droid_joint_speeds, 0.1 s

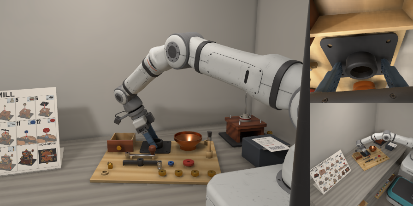R joints -24 72 52 -21 76 -39, 686 191 35, -15 -44 -89, 95 -32 0, 70. Torso joints 512. Base. Camera -391 449 488, 94 -23 -26, -25 -97 -3

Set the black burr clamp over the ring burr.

[0.00, 0.00, -0.01, 0.00, 0.01, 0.00, 0.55, 0.000, 0.000, 0.000, 0.00]
